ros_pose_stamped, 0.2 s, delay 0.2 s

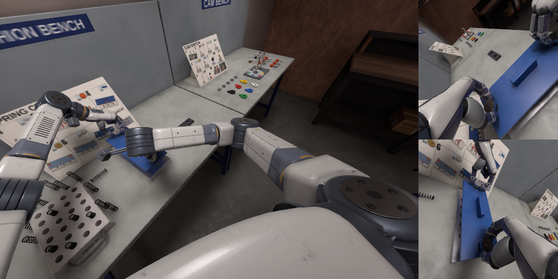R 510 48 110, 0 1 -100, 100 -2 0, 24, tips 14 27 124, 24 66 125, 6 67 125, -10 43 56, -22 41 51. L 716 176 110, 0 0 -100, -33 94 0, 24, tips 15 -27 124, 23 -66 125, 6 -67 125, -10 -42 56, -22 -41 51. Base. Camera 120 -32 586, 59 -27 -76, -41 -91 0
right_pose: {position: {x: 0.5100, y: 0.0482, z: 0.1095}, orientation: {x: -0.713, y: -0.701, z: -0.003, w: 0.001}}
right_gripper: {position: 0.0244}
right_thumb: {thumb_x: 0.0144, thumb_y: 0.0268, thumb_z: 0.1242}
right_index: {index_x: 0.0243, index_y: 0.0659, index_z: 0.1248}
right_middle: {middle_x: 0.0062, middle_y: 0.0666, middle_z: 0.1248}
right_ring: {ring_x: -0.0098, ring_y: 0.0428, ring_z: 0.0559}
right_little: {little_x: -0.0216, little_y: 0.0415, little_z: 0.0510}
left_pose: {position: {x: 0.7159, y: 0.1761, z: 0.1101}, orientation: {x: 0.167, y: -0.986, z: 0.000, w: 0.001}}
left_gripper: {position: 0.0243}
left_thumb: {thumb_x: 0.0155, thumb_y: -0.0270, thumb_z: 0.1241}
left_index: {index_x: 0.0232, index_y: -0.0656, index_z: 0.1248}
left_middle: {middle_x: 0.0065, middle_y: -0.0670, middle_z: 0.1246}
left_ring: {ring_x: -0.0098, ring_y: -0.0420, ring_z: 0.0564}
left_little: {little_x: -0.0218, little_y: -0.0414, little_z: 0.0515}
base: {forward: 0.0000, left: 0.0000, turn_left: 0.000}

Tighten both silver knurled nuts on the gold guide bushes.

right_pose: {position: {x: 0.5098, y: 0.0472, z: 0.1096}, orientation: {x: -0.710, y: -0.704, z: -0.001, w: 0.000}}
right_gripper: {position: 0.0309}
right_thumb: {thumb_x: 0.0144, thumb_y: 0.0231, thumb_z: 0.1243}
right_index: {index_x: 0.0243, index_y: 0.0702, index_z: 0.1249}
right_middle: {middle_x: 0.0062, middle_y: 0.0709, middle_z: 0.1249}
right_ring: {ring_x: -0.0098, ring_y: 0.0420, ring_z: 0.0558}
right_little: {little_x: -0.0212, little_y: 0.0415, little_z: 0.0510}
left_pose: {position: {x: 0.7170, y: 0.1757, z: 0.1103}, orientation: {x: 0.167, y: -0.986, z: 0.000, w: 0.002}}
left_gripper: {position: 0.0306}
left_thumb: {thumb_x: 0.0156, thumb_y: -0.0233, thumb_z: 0.1243}
left_index: {index_x: 0.0236, index_y: -0.0699, index_z: 0.1250}
left_middle: {middle_x: 0.0065, middle_y: -0.0714, middle_z: 0.1251}
left_ring: {ring_x: -0.0093, ring_y: -0.0423, ring_z: 0.0561}
left_little: {little_x: -0.0211, little_y: -0.0406, little_z: 0.0520}
base: {forward: 0.0001, left: -0.0001, turn_left: 0.000}
